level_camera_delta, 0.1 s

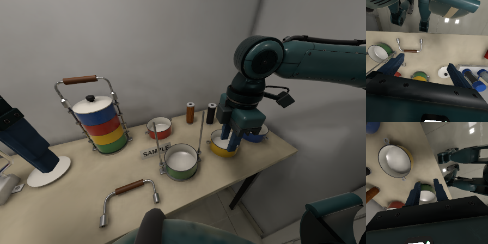R 125 249 235, 0 100 0, 14 0 -99, 34. L -236 137 82, 0 100 0, -98 0 -20, 110. Base. Camera 400, 0 61 79, 100 0 0

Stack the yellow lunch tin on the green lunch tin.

R530514542500498499500 L500500500 B500500500
